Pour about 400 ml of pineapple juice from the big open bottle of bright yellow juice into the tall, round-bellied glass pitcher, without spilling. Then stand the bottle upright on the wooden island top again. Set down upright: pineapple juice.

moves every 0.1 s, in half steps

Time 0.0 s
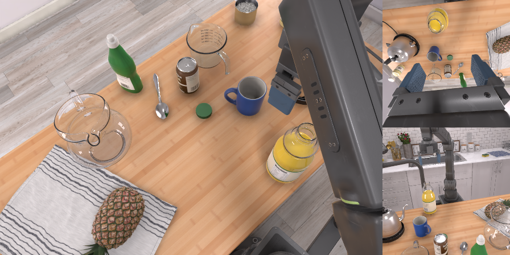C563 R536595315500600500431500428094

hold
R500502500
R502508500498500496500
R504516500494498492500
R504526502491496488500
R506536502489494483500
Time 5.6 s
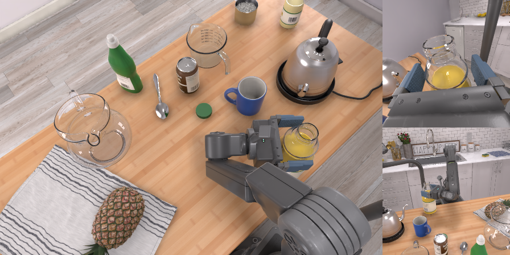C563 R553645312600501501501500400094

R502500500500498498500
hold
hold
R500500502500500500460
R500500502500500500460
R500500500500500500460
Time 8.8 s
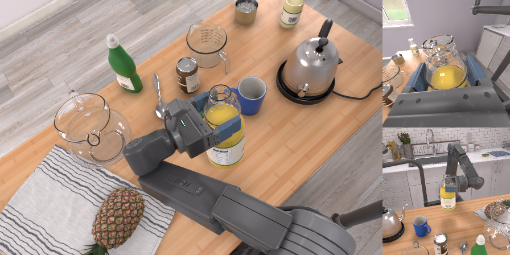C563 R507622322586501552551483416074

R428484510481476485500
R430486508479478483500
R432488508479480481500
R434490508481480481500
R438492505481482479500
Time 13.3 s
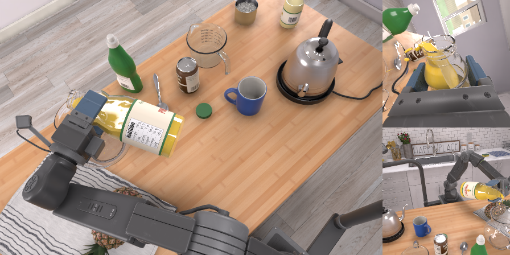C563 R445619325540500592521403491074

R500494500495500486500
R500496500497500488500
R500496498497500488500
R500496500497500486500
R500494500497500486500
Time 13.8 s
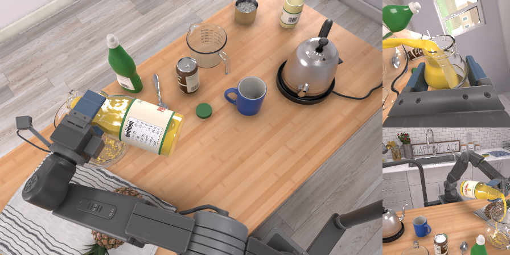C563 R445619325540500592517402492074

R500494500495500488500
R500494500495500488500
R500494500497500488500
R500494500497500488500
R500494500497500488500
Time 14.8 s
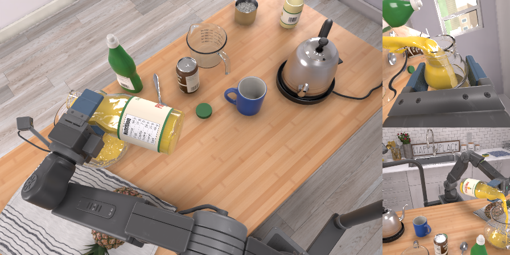C563 R444619325540500591510401496074

R500494498497500490500
R500494498497500488500
R500494500497500486500
R500494500497500488500
R500494500497500488500
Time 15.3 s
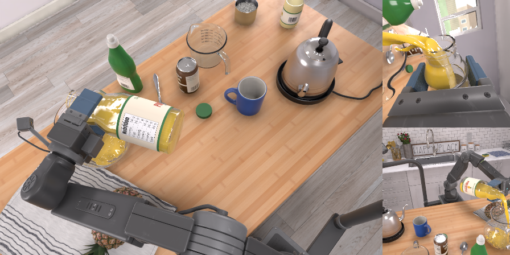C563 R444619325541500591506400497074

R500494500495500488500
hold
R500496500497500490500
R500496500497500488500
R500494500497500488500
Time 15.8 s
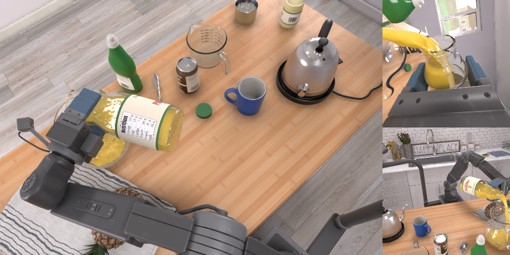C563 R444619325541500591503400499074

R500494500497500488500
hold
R500496500497500490500
hold
hold
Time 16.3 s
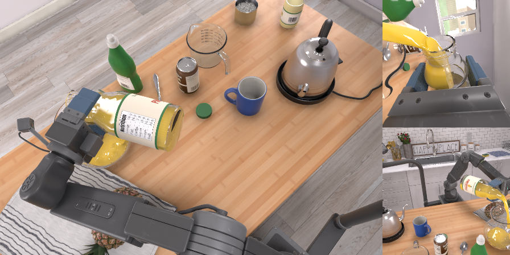C563 R444618325541500591500400500074

hold
hold
hold
hold
hold
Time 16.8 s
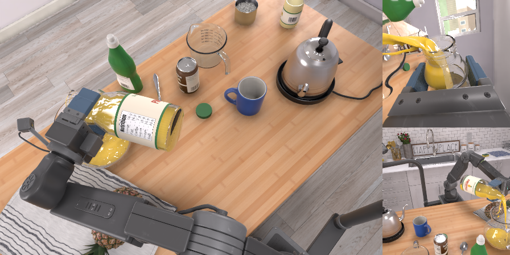C563 R444618325541500591500400500074

hold
hold
R500496500500500494500
R502496500500500498500
R502498500502500502500
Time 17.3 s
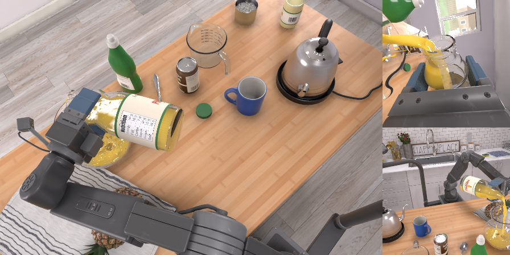C563 R444618325541500591502400499074

R502498500504500504500
R502500498506500508500
R504500498507500514500
R502498498509500518500
R502496500511500519500
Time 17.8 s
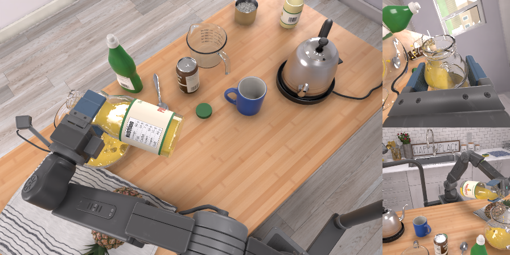C563 R445619325541500591521403491074

R502496500511500519500
R504494500511500519500
R514494499511502519500
R526496501511506517500
R544496502511512517500
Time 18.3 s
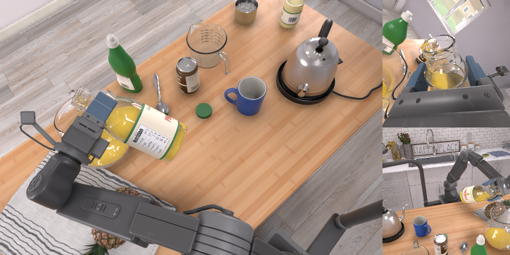C563 R449619325543500590544413478074

R556498501511516517500
R562496501511518515500
R560498499511516515500
R560498499513516515500
R560498499515516515500
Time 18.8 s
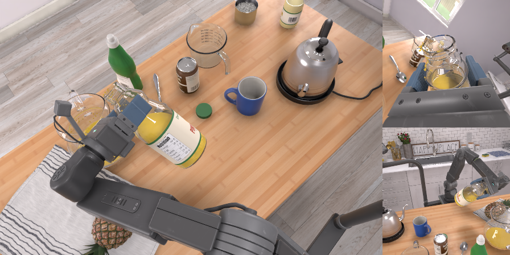C563 R465620325556499583557428460074

R560496497515518515500
R560496497515516515500
R560498497515516515500
R558498497515516515500
R558498497517518515500
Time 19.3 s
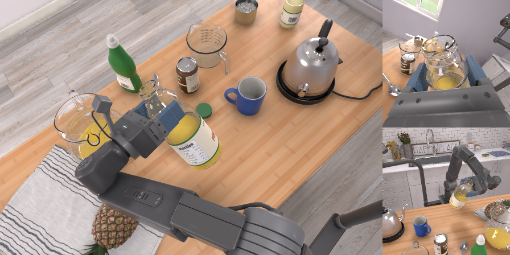C563 R481620325568499573562448441074

R560498497517516513500
R562500497517516513500
R562498495519518513500
R562500495519520513500
R564502493519520513500
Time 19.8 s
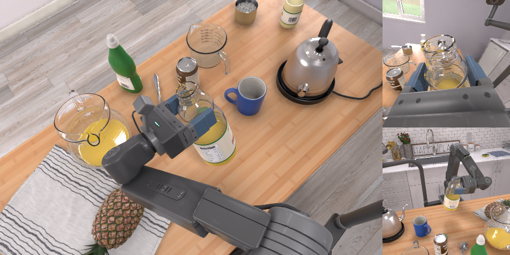C563 R496621324578498562558468425074

R568504492519520511500
R572506492519520509500
R576510490517522509500
R577514488517524509500
R581518486516526505500
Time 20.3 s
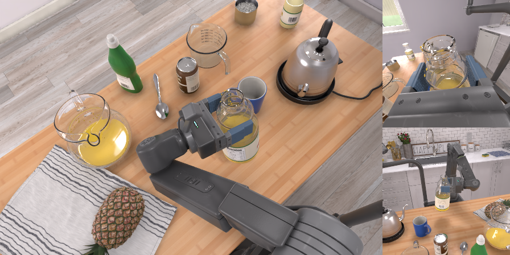C563 R518624321590498543542491410074

R585524485514528503500
R585530483510528503500
R583534481508528502500
R579540480506528500500
R573544480502526498500
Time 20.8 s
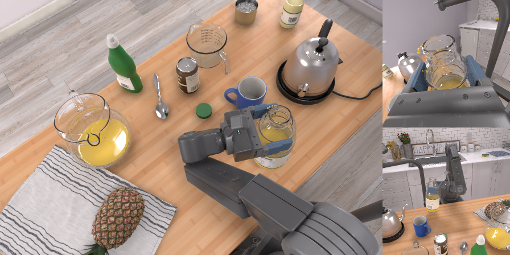C563 R541634316598497518518500402074

R561542483500522498500
R547538483500518500500
R535530486500514500500
R528522490498510498500
R520516493498506498500
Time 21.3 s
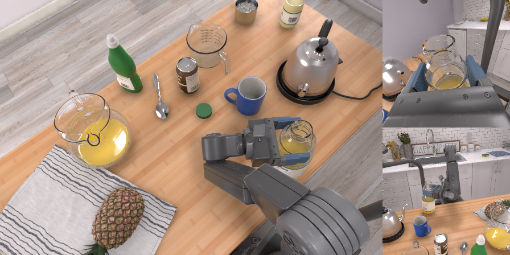C563 R552644313600497504504499400074

R512512495500504500500
R508506496500504500500
R506506498
hold
R500506500
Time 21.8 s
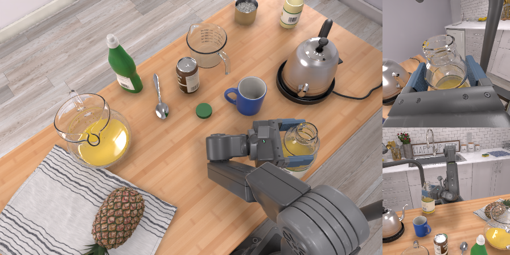C563 R554644312600497502502500400074

hold
hold
R500496500498500492500
hold
R498496500500500496500
